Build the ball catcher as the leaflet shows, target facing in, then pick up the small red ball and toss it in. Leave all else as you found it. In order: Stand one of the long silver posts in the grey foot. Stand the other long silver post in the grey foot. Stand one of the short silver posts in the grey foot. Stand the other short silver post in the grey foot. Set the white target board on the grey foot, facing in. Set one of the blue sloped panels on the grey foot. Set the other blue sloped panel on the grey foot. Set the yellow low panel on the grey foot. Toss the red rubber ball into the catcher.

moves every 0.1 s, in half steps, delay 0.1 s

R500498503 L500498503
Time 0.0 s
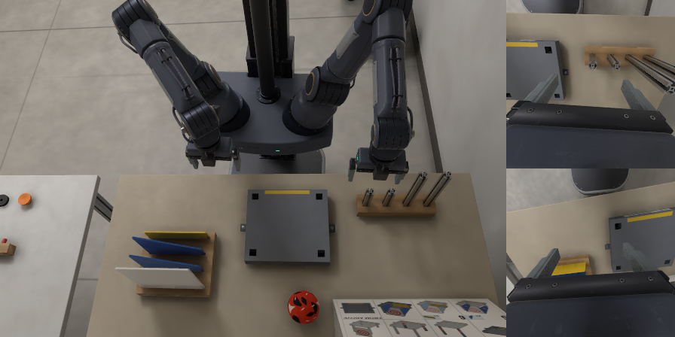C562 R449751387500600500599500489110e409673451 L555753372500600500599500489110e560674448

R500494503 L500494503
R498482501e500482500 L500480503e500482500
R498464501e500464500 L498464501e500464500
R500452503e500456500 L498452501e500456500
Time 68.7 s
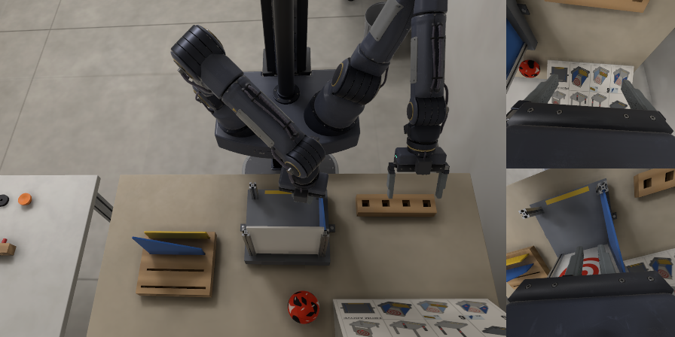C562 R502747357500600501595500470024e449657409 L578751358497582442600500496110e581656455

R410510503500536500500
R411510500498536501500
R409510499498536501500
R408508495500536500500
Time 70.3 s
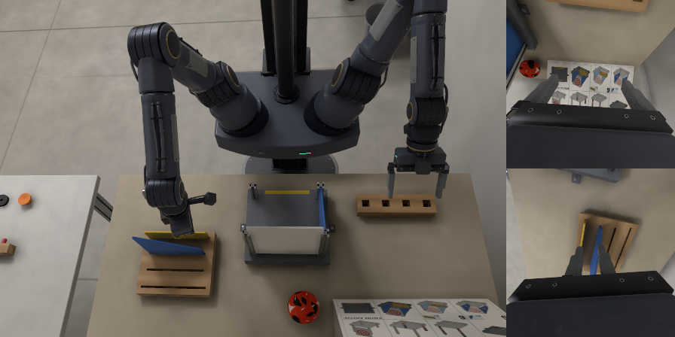C562 R426756343500600500516500401024e429659410 L578750358498582442600500496110e581656455

R423514474500534500500
R449524483500522500500
R475534492
R494522500498502501500
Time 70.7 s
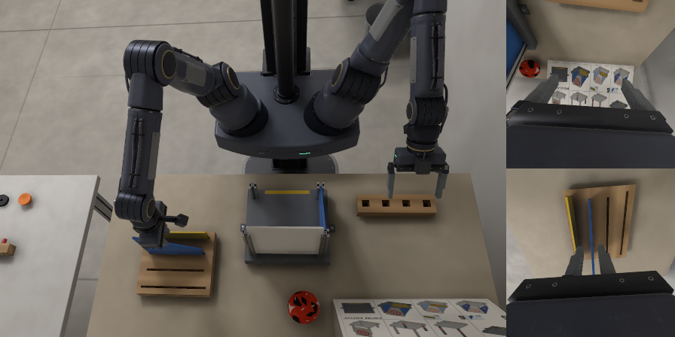C562 R412761338500600500496500400024e427663404 L578750358498582442600500496110e581656455

R500506503
hold
hold
hold
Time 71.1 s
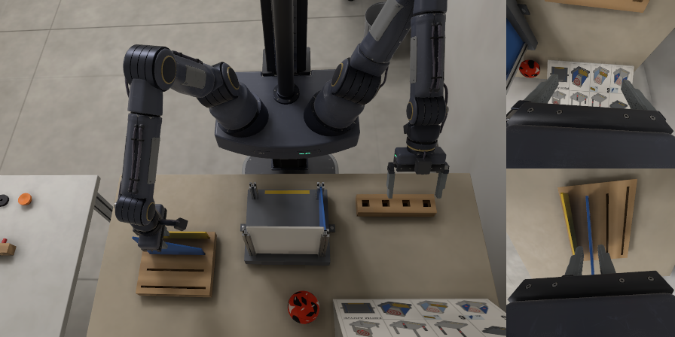C562 R412763338500600500496500400024e427663403 L578750358498582442600500496110e581656455

hold
R501500502
R503500500
hold
R501498502
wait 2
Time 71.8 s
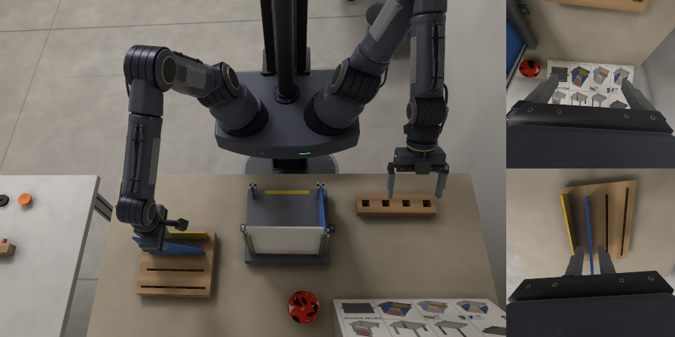C562 R412763338500600500496500400024e427663403 L578750358498582442600500496110e581656455

R498522504
R497546505
R498556504
R500556503
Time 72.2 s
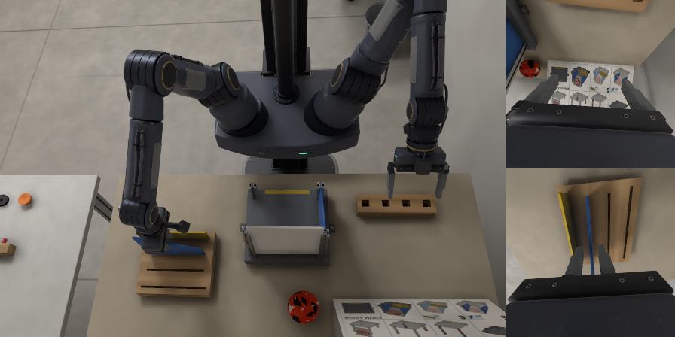C562 R412771338500600500496500400024e427666400 L578750358498582442600500496110e581656455

R500552503
R501540502e492518481
R501520502500502500500
R500506503
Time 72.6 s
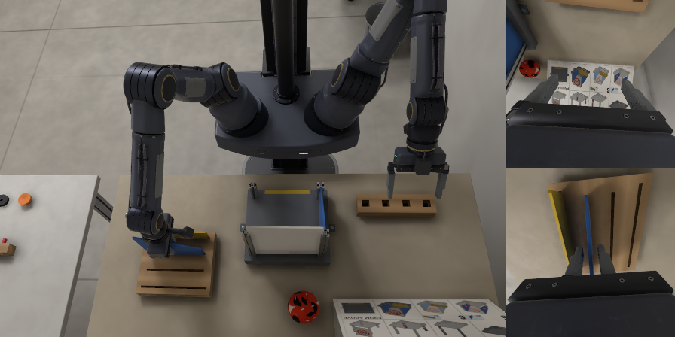C562 R412780338500600500495500400024e425669395 L578750358498582442600500496110e581656455

R500498503500500500500
R500498503500500500475
hold
hold
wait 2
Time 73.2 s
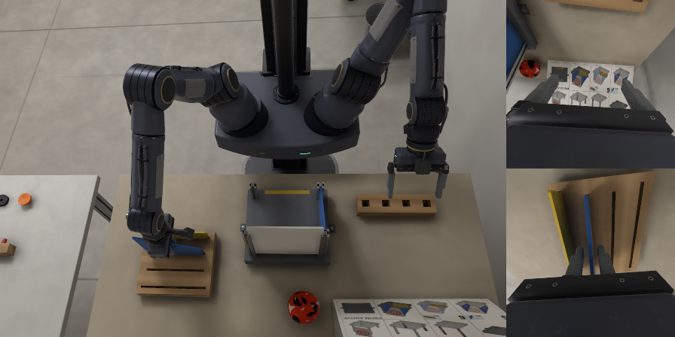C562 R412780338500600500495500400009e425669395 L578750358498582442600500496110e581656455

hold
hold
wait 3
R500468503
R501438502
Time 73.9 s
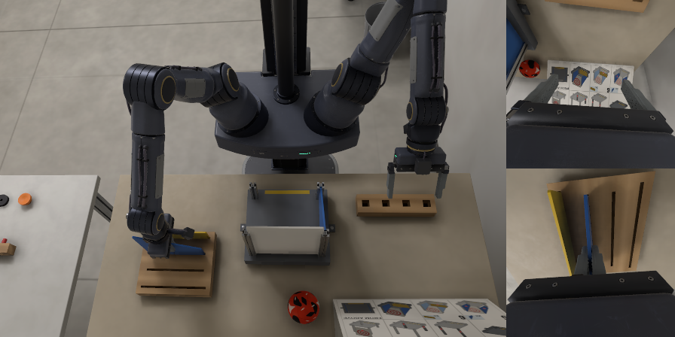C562 R412778338500600500495500400004e426668397 L578750357498582442600500496110e581656455

R505422503500498500500
R510428505500494500500
R522438510500482500500
R537450516500470500500
